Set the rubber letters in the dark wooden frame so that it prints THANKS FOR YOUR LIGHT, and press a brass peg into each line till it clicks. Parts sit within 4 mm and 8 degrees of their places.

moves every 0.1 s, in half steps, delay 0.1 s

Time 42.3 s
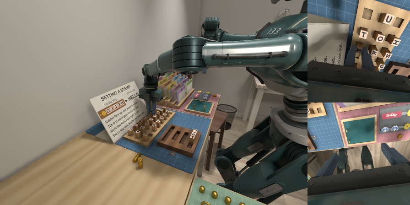C523 R568541447500600500539500592110e603501512 L495589418499600500588500453016e522510351

hold
L500496500
L500474500
Re500500500 L504448496e499464488
L515438472
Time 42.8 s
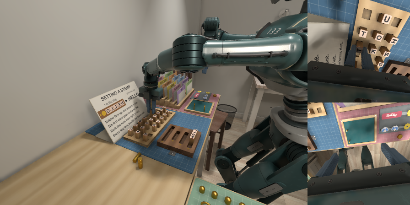C523 R568541447500600500539500592110e603501512 L495585418499600500588501453015e522509351

L528444445
L539468421
L548490406
L553500399
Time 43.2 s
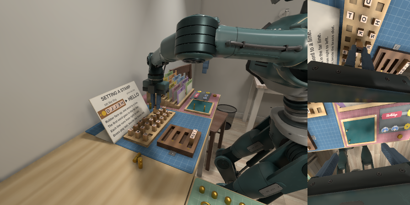C523 R568541447500600500539500592110e603501512 L502576405499600500588501453015e521501338

L553502399
L551502402
L551502402e533494404
L553502399
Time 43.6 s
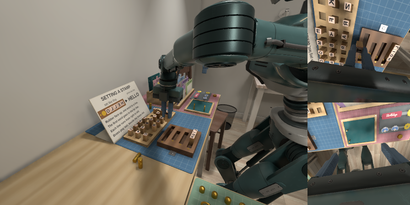C523 R568541447500600500539500592110e603501512 L513576384499600500588501453015e525499316

L553504401
L554514411
L552524426
L547532452
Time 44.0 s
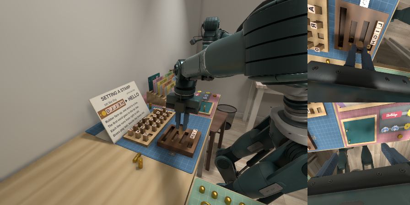C523 R568541447500600500539500592110e603501512 L525578364500600501588501453015e536500295

L538536476
L521524492
hold
hold
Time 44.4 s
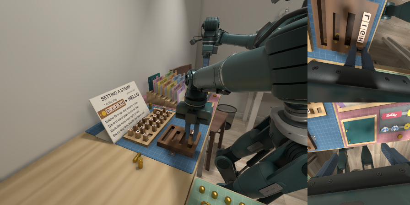C523 R568541447500600500539500592110e603501512 L532584359500600500588500453015e541504289

hold
L500502500
L500506502
L500510502
L500510502
L500510502
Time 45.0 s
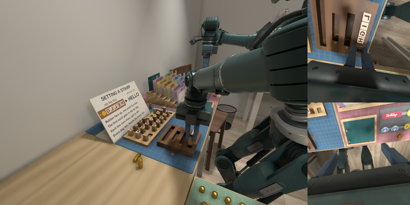C523 R568541447500600500539500592110e603501512 L532585360500600500588500453015e540504289

L500512502
L500512500
L500510500
L500508502
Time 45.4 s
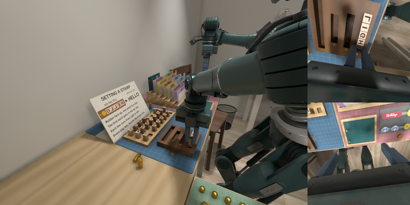C523 R568541447500600500539500592110e603501512 L532587360500600500588500453015e540505290

L500508502e495498509
L500506500e497496506
L500502500
L500502500
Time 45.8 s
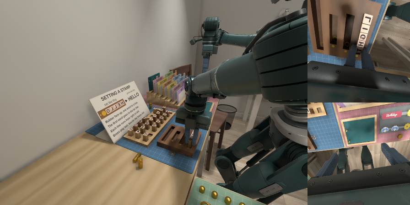C523 R568541447500600500539500592110e603501512 L532589360500600500588500453015e539505291

hold
hold
L500502500500500500510
L500502500500500500508
hold
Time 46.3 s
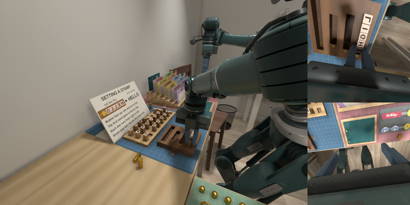C523 R568541447500600500539500592110e603501512 L532589360500600500588500453015e539505291

hold
L500488500
L500468500
L489458511500486500500
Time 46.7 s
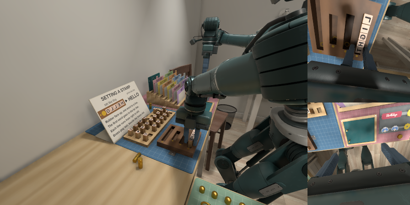C523 R568541447500600500539500592110e603501512 L532588360500600500588500453023e539504291

L471462531500462500500
L451476552498440500500
L441490563498426500500
L435498570500418500500e456490573
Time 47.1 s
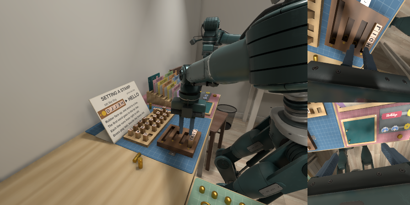C523 R568541447500600500539500592110e603501512 L526581366500600500597500476023e536502296

L434498572502416502500
L434500572500416502503
L435500570500416500500
L433500570500416500500
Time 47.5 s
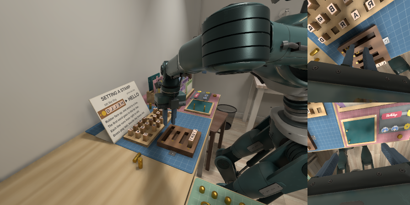C523 R568541447500600500539500592110e603501512 L512580381500600499593501536023e527501312

L435500570500416502500
L444508559500428502500e486502570
L462520540500452502500e492508551
L478522521500474502500
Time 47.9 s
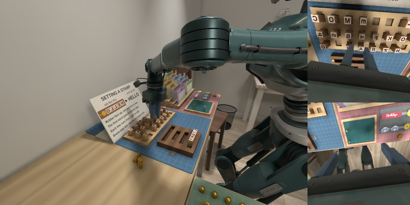C523 R568541447500600500539500592110e603501512 L498581395500600499557501582026e522503328

L493512507
hold
hold
hold
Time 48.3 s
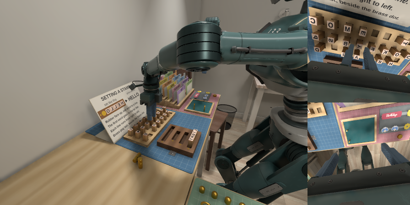C523 R568541447500600500539500592110e603501512 L496584398499600499547502588026e521504332

L500512500
L500524500
L500526500
L500520500500500500497
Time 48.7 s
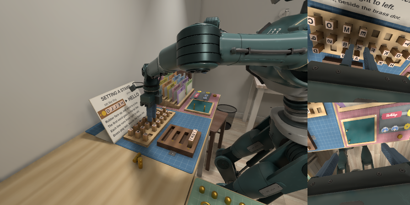C523 R568541447500600500539500592110e603501512 L496586398499600499547502588026e521505332

L500512500500500500497
L500506500502500500475
hold
L500500500500500500500
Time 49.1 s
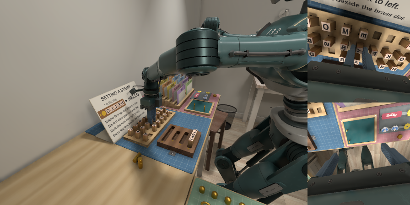C523 R568541447500600500539500592110e603501512 L496589398499600499547501588016e521507333

hold
L500496500
L500474500
L504450498500502500500
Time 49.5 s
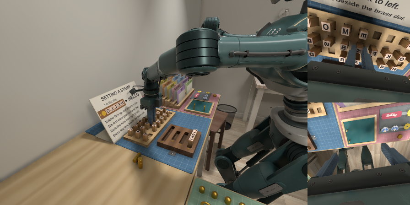C523 R568541447500600500539500592110e603501512 L496589398499600499548501588015e521507333

L515440488500520500500
L530446479500542500500
L545466467500568500500
L556488458500588500500e512488446
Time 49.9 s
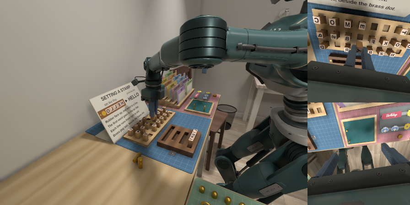C523 R568541447500600500539500592110e603501512 L499578395499600499560501580015e522501327

L563498453500600498500e516488442
L567502452500602498500
L565502452500602500500
L565504452500600500500
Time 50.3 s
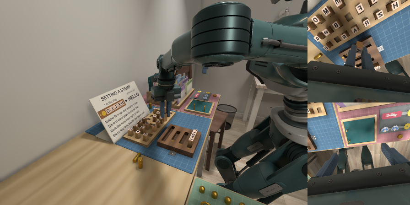C523 R568541447500600500539500592110e603501512 L512576386499600500597501523015e526499315

L564514459500590500500
L559524467498574498500
L550532478498542498500e505508489
L539534488
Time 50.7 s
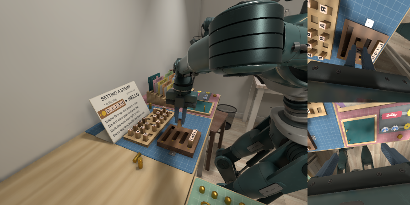C523 R568541447500600500539500592110e603501512 L525579377499600500591501458015e529501306

L523522493500502500500
hold
L500502500
hold
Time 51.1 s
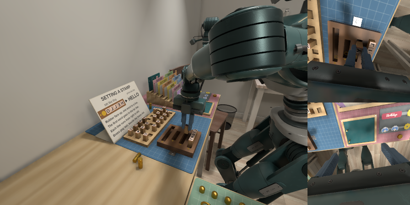C523 R568541447500600500539500592110e603501512 L531583376500600500588500452015e530502305

hold
hold
L500502500
L500506502
L500508504
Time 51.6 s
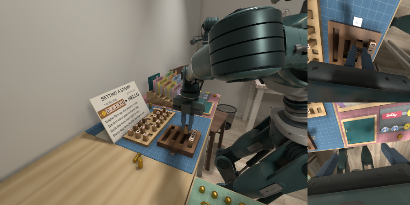C523 R568541447500600500539500592110e603501512 L531584376500600500588500452015e529503305

L502510502
L502510502
L500512502
L500512502
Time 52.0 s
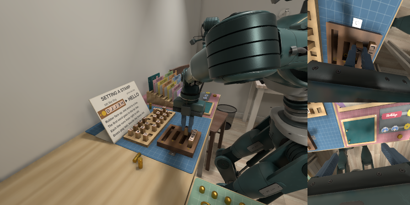C523 R568541447500600500539500592110e603501512 L531586376500600500588500452015e529504306

L500510500
L500508500
L500508502
L500506502
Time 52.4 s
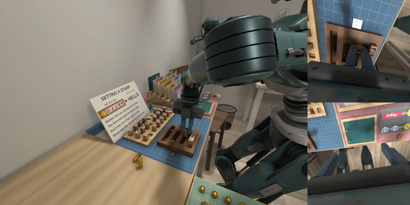C523 R568541447500600500539500592110e603501512 L531588376500600500588500452015e529505307

hold
hold
L500502500502500500510
L500502500500500500508
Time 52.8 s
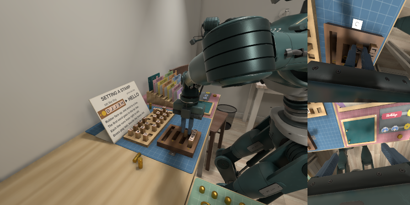C523 R568541447500600500539500592110e603501512 L531589377500600500588500452015e528505307

L500500500
hold
L500486500
L500466500
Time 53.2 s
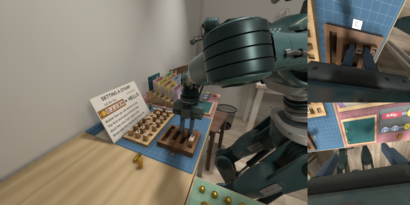C523 R568541447500600500539500592110e603501512 L531589377500600500588500452023e528505308

L500442500
L502426500
L496420500e510462485
L486420502e511460487
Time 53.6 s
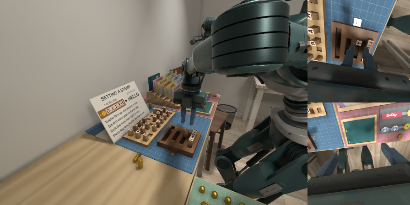C523 R568541447500600500539500592110e603501512 L531575377500600500588500453023e530501305

L462440506
L429468514
L407490516
L399500517
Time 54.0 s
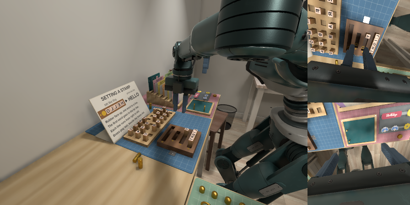C523 R568541447500600500539500592110e603501512 L520565378500600500588500453023e531495305

L399500517500500500503
L399500517e483498542
L399500517
L399500517
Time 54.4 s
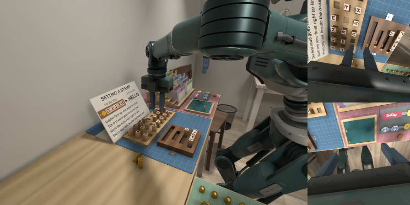C523 R568541447500600500539500592110e603501512 L499565382500600499588499453026e527496313

L405510517500500502500
L415522516
L437544511
L468568506
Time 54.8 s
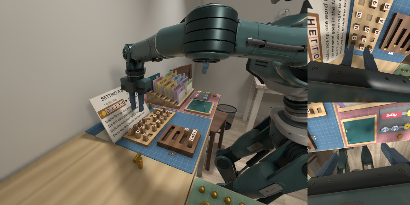C523 R568541447500600500539500592110e603501512 L480568385500600499588500453026e523498324

L492576501
L500568500
L500546500
L500522500
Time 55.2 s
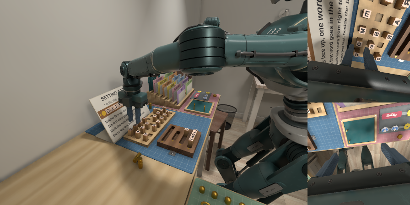C523 R568541447500600500539500592110e603501512 L478582385500600499588500452026e522506328

hold
hold
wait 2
L500512500
L500522502
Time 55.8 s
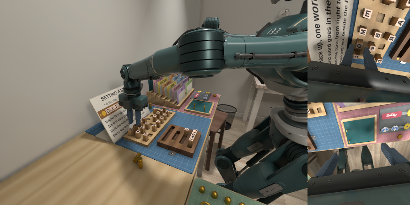C523 R568541447500600500539500592110e603501512 L478584385499600499588500452026e522507329

L500526502
L500520500
L502512500
hold
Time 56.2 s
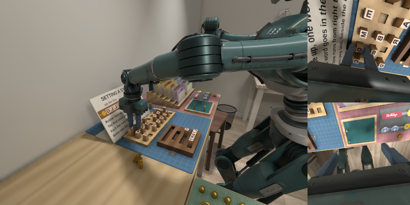C523 R568541447500600500539500592110e603501512 L478588385499600499588500453026e522509330

hold
L500500500500500500497
L500500500500500500497
L500502500500500500477
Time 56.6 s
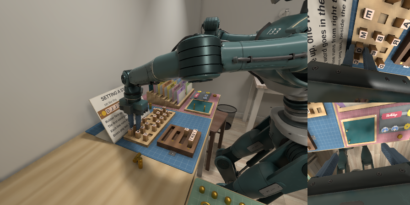C523 R568541447500600500539500592110e603501512 L478589385499600499588500452023e522510330

hold
hold
hold
L500496500
L500476500
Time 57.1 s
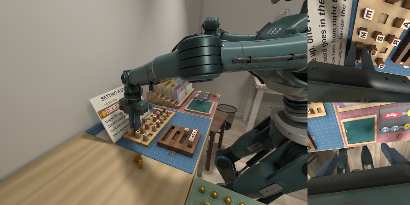C523 R568541447500600500539500592110e603501512 L478589385499600499588500452015e522510330

Re500500500 L504452498e501468488
L523440491
L549442485
L576464477
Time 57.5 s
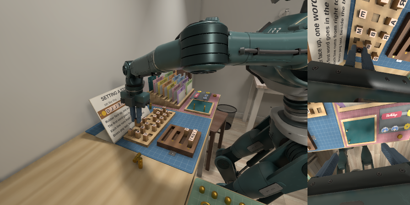C523 R568541447500600500539500592110e603501512 L481579384499600499588501453015e522504326

L594488473
L601500471
L601502471
L601502471e522492449
